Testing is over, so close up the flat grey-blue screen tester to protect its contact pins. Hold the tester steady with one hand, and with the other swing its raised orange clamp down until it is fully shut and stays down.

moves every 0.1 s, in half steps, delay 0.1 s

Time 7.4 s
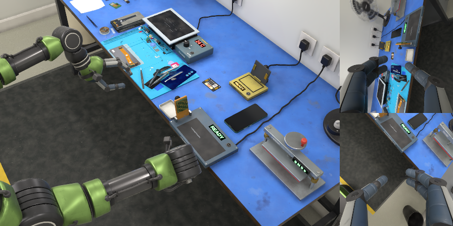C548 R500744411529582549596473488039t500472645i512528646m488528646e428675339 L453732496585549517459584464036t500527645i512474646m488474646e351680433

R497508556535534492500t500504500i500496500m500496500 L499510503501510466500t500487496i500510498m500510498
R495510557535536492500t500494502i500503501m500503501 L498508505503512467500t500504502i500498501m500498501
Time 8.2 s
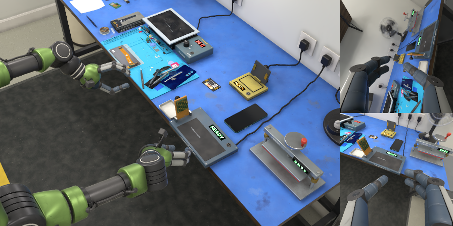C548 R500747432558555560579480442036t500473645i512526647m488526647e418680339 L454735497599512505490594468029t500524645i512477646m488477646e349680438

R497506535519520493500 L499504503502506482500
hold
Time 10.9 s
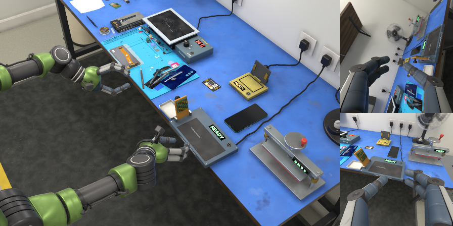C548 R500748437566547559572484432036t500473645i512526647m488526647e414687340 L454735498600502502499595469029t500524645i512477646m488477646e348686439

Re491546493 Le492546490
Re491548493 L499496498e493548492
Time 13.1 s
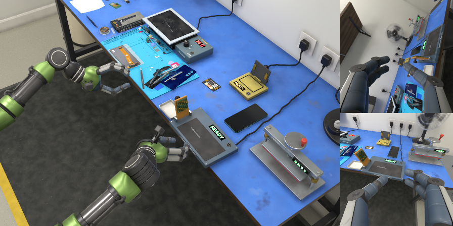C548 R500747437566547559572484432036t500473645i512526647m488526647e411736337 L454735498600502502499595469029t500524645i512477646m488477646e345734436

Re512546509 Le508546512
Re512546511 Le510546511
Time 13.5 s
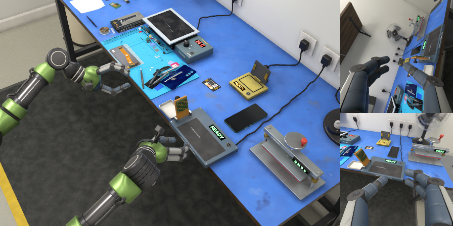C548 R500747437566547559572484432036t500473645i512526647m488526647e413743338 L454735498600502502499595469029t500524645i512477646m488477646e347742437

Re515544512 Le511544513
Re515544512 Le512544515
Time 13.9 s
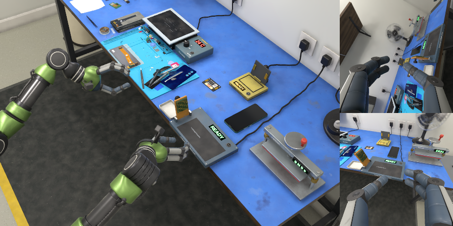C548 R500747437566547559572484432036t500473645i512526647m488526647e415753341 L454735498600502502499595469029t500524645i512477646m488477646e349751440

R499498498e515538512 Le512538515
Re512532511 L499500498e511532513
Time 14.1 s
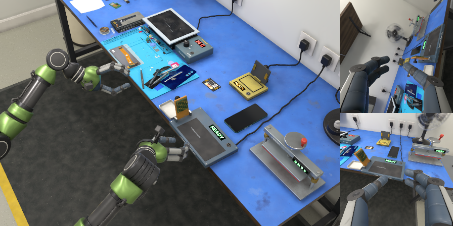C548 R500747437566547559572484432036t500473645i512526647m488526647e416755341 L454735498600502502499595469029t500524645i512477646m488477646e349753441

Re512528511 Le510528511
Re512524509 Le508524510
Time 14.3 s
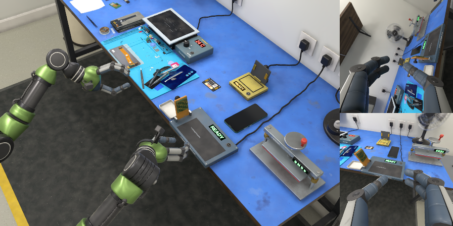C548 R500747437566547559572484432036t500473645i512526647m488526647e418759343 L454735498600502502499595469029t500524645i512477646m488477646e351757442

R499500498e510522509 Le508522510
Re509520507 Le507518508
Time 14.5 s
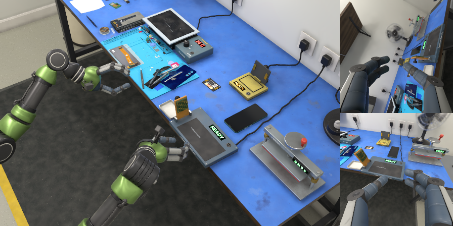C548 R500747437566547559572484432036t500473645i512526647m488526647e418760343 L454735498600502502499595469029t500524645i512477646m488477646e351758442

Re508516506 Le507516508
hold
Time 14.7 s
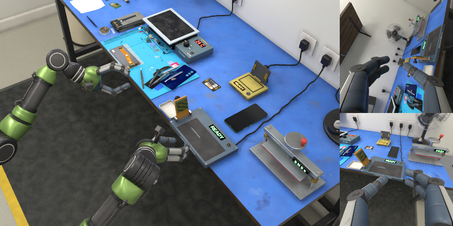C548 R500748437566547559572484432036t500473645i512526647m488526647e419762344 L454735498600502502499595469029t500524645i512477646m488477646e352760443

Re506512504 Le504512505
R497500499
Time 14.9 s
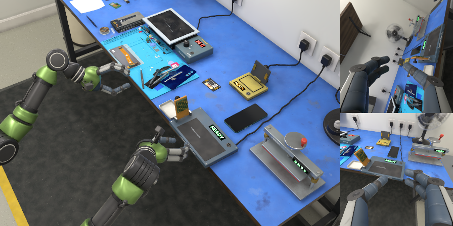C548 R500747437566547559572484432036t500473645i512526647m488526647e419763344 L454735498600502502499595469029t500524645i512477646m488477646e352761444

hold
hold
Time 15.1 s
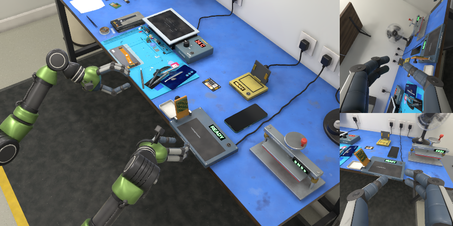C548 R500748437566547559572484432036t500473645i512526647m488526647e420764344 L454735498600502502499595469029t500524645i512477646m488477646e352762444

hold
R503502501 L499504498
R519514512 L514522504
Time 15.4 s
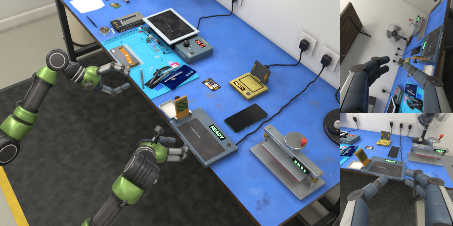C548 R500747437566547559572484432036t500473645i512526647m488526647e420764344 L454735498600502502499595469029t500524645i512477646m488477646e352762444

R540528528 L534544511
R560546544 L558570520
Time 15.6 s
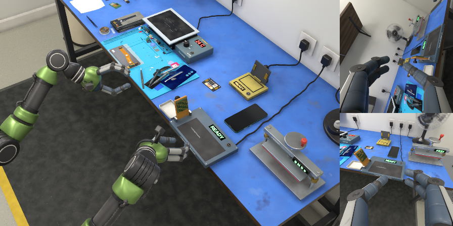C548 R500748438566547559572484432036t500473645i512526647m488526647e420764345 L455736498600502502499595469029t500524645i512477646m488477646e352762444

R575558556 L573586525
R581568560 L580596529
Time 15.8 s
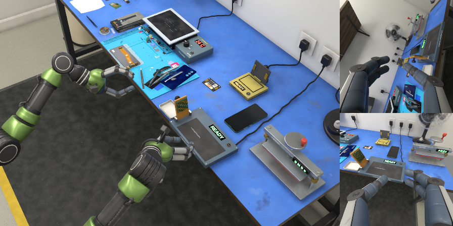C548 R505751441566547559572484432036t500473645i512526647m488526647e422762347 L459741499600501502499595469029t500524645i512477646m488477646e354761444

R583574562 L584596528
R578582559501500502500 L590594527
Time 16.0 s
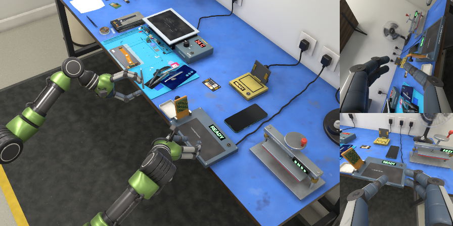C548 R514759448566547559572484432036t500473645i512526647m488526647e428756351 L468751502600501502499595469029t500524645i512477646m488477646e358758446

R572588553 L592586525
R557586541 L588572520503500501500
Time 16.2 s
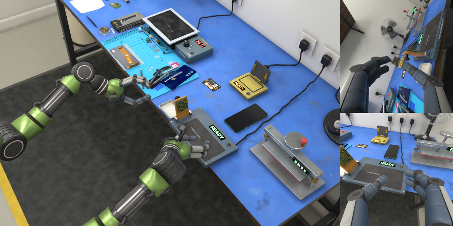C548 R519764452566547559572484432036t500473645i512526647m488526647e430754353 L473757504600501502500595469029t500524645i512477646m488477646e360757447

R540578528 L576554516
R521560516 L558532509
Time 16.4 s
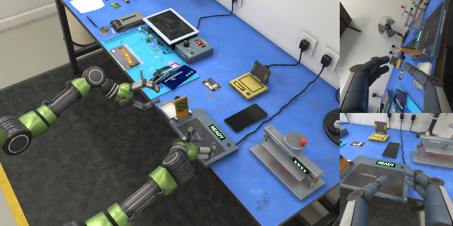C548 R525771456566547559572485432036t500473645i512526647m488526647e434749356 L481764506600501501499595469029t500524645i512477646m488477646e365752449

R508542506 L542516504
R502524499 L524506502
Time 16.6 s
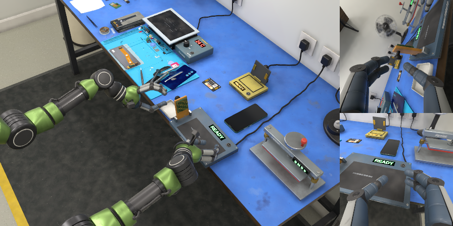C548 R527777458566547559572485432036t500473645i512526647m488526647e437745358 L487767507600501501499595470029t500524645i512477646m488477646e369747452

R499510498
hold
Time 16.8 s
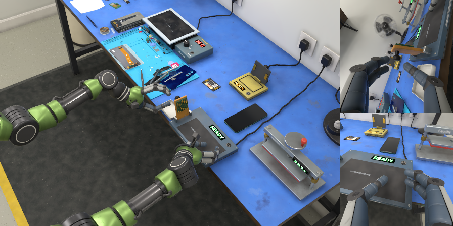C548 R527780458566547559572485432036t500473645i512526647m488526647e437745358 L490768508600501501499595470029t500524645i512477646m488477646e371745453

L499498498
hold
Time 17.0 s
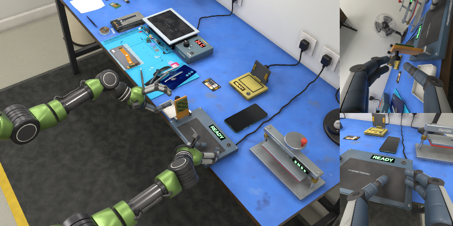C548 R528781458566547559572485432036t500473645i512526647m488526647e437745358 L490769508600502502499595470029t500524645i512477646m488477646e372744453

hold
R497500499
R497502499
R497504499
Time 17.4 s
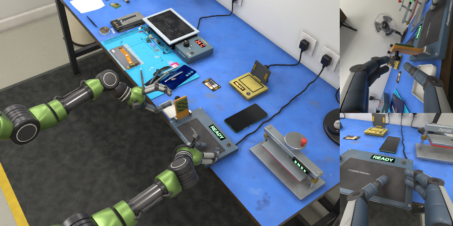C548 R528781458566547559572485432036t500473645i512526647m488526647e437744358 L490769508600502502499595470029t500524645i512477646m488477646e372744453

R499504498
hold
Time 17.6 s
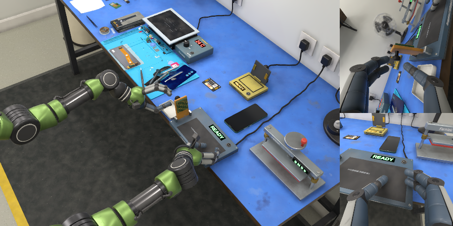C548 R527781458566547559572485432036t500473645i512526647m488526647e437744358 L490769508600502502499595470029t500524645i512477646m488477646e372744453

R499502498
R497504499
hold
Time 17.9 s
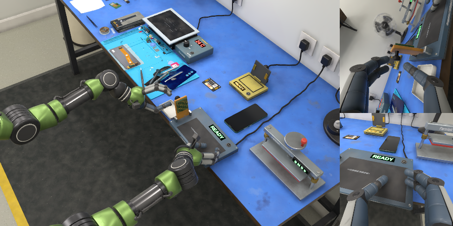C548 R528781458566547559572485432036t500473645i512526647m488525647e437744358 L490768508600502502499595470029t500524645i512477646m488477646e372744453

Rm500501500
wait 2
L516498497
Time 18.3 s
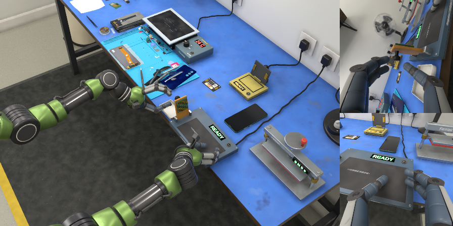C548 R528782458566547559572485432036t500473645i512526647m488526646e437744358 L490769508600502502499595470029t500524645i512477646m488477646e372744453

R499506496 L531498498500498500500
L541498496
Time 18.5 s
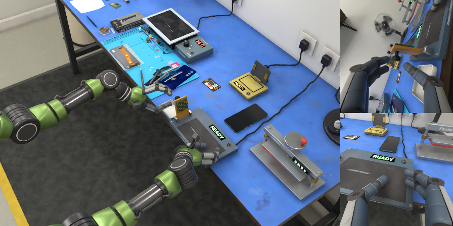C548 R528782458566547559572485432036t500473645i512526647m488526646e437744358 L491768508600501502499595470029t500524645i512477646m488477646e372744453

R499508496t500500501 L540500499
L531500498
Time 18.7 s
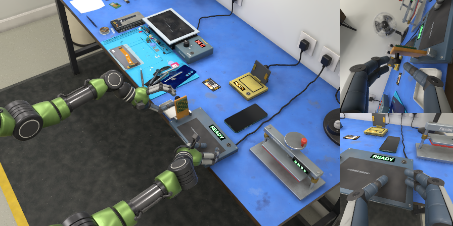C548 R528782458566547559572485432036t500473645i512526647m488526646e437744358 L495769508600501502499595469029t500524645i512477646m488477646e375740454

L520500497
L510498499
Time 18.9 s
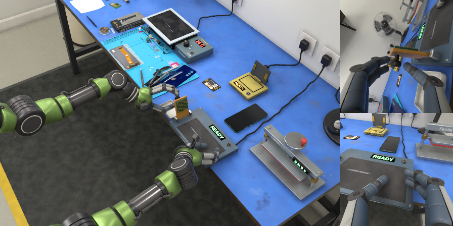C548 R528782458566547559572485432036t500473646i512526647m488526646e437744358 L498769508600501502499595470029t500524645i512477646m488477646e378736455

Rm500500501 L504498499
hold
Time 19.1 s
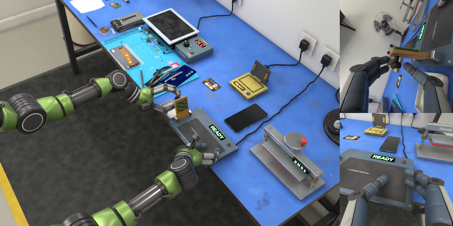C548 R528782458566547559572485432036t500473646i512526647m488526646e437744358 L499769508600501502499595470029t500524645i512477646m488477646e379734456

Lt500496500i500503500m500503500
Li500504500m500504500
R497508499 Lt500496500
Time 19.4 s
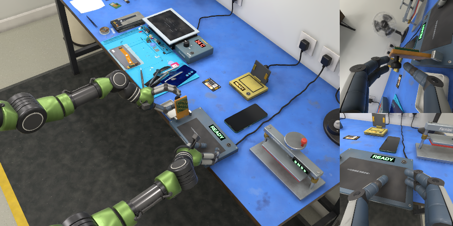C548 R528781458566547559572485432036t500473646i512526647m488526647e437744358 L499769508600502502499595470028t500523645i512478646m488478646e379734456

Rt500500499 Lt500496500i500504500m500504500
Lt500496500i500504500m500504500
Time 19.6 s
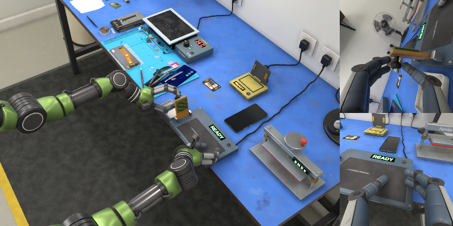C548 R528781458566547559572485432036t500473646i512526647m488526647e437744358 L499769508600502502499595470022t500520645i512480646m488480646e379734456

Rm500501500 Lt500496500
Lt500501500i500504500m500504500
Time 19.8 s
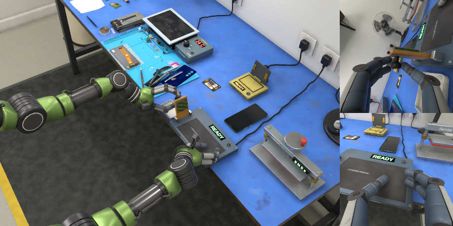C548 R528781458566547559572485432036t500473645i512526647m488526647e437744358 L499769508600502502499595470018t500518645i512483646m488483646e379734456

Lt500501500i500504500m500504500
hold
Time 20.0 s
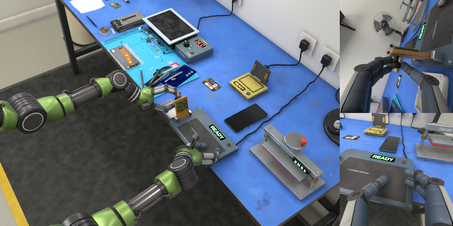C548 R528782458566547559572484432036t500473645i512526647m488526646e437744358 L499769508600502502499595470016t500517646i512484646m488484646e379734456

Rt500499501 Li500504500m500504500
Li500499500m500504500
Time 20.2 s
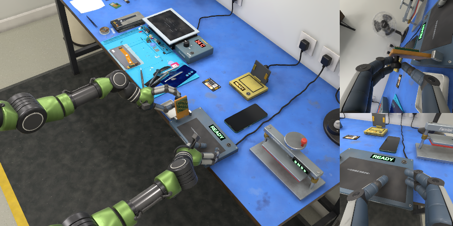C548 R528782458566547559572485432035t500473645i512526647m488526646e437744358 L499769508600502503499595470014t500518646i512487647m488488646e379734456

Lm500504500
Lt500499500i500501500m500499500
R499508496m500500501 Lt500496499i500504499m500502499
Lt500494498i500505499m500503499
Li500505498m500504498
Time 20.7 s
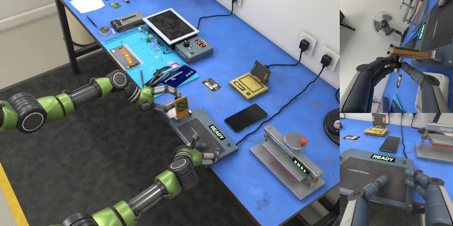C548 R528781458566547559572485432036t500473646i512526647m488526647e437744358 L499769508600502503499595470012t500517645i512487647m488489646e379734456

Lt500494498i500505498m500504498
Lt500494498i500506498m500505498
hold
Lt500494498m500504499
hold
Rm500501501
hold
Rt500499500 L499496496504500501500t500493498i500506498
Rm500502500 L502492493511500502500
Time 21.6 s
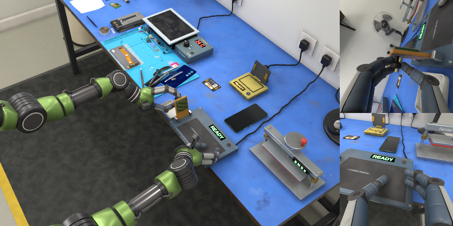C548 R528781458566547559572485432036t500473646i512526647m488526647e437744358 L499769508600502503499595470011t500516645i512487646m488490646e379733456

L506488487523500505500
L509486482535498509500t500493497i500507498m500504498
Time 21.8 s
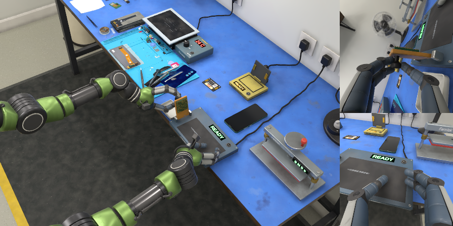C548 R528781458566547559572485432036t500473646i512526647m488526647e437744358 L499768508600502503499596472010t500516645i512487646m488490646e379734455

L512484479542498511500
L513484476546498511500t500493497
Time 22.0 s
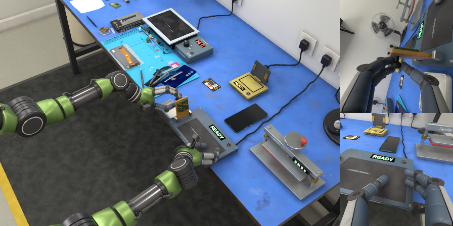C548 R528782458566547559572485432036t500473645i512526647m488526646e437744358 L500768506600504503497598480010t500516645i512487647m488490646e379737453

L513486476546500511500t500493497i500508497m500505498
L513488476548500510500
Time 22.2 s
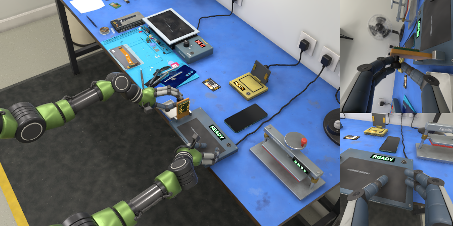C548 R528782458566547559572485432036t500473645i512526647m488526646e437744358 L501766504600508504492600496010t500516645i512487647m488491646e379741449

L513490476548502510500t500492497
L512492474548502510500i500509496
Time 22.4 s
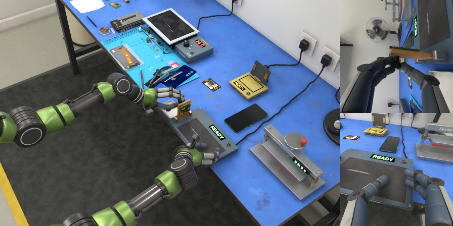C548 R528782458566547559572485432036t500473645i512526647m488526646e437744358 L502766503599510505490599506010t500516644i512487647m488491646e379742447

L512494474546504511500
Rm500502501 L514496474546504511500
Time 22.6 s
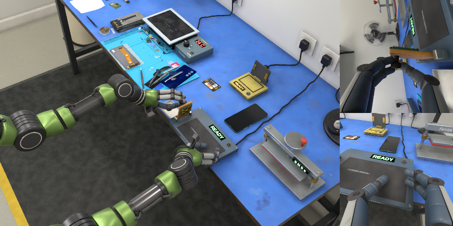C548 R528782458566547559572485432036t500473645i512526647m488526646e437744358 L503765501599512506487597520009t500516644i512487647m488491646e379743445

L514498474546506511500
L514498474546508511500
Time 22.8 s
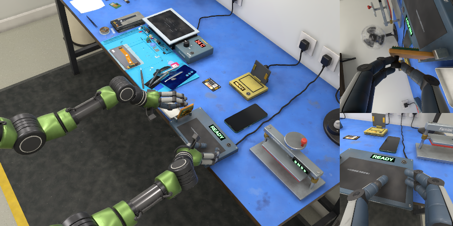C548 R528782458566547559572485432036t500473645i512526647m488526646e437744358 L505765499599515506484593533009t500516644i512487647m488491646e380744442

L513500476547508513500
L513502476545508514500
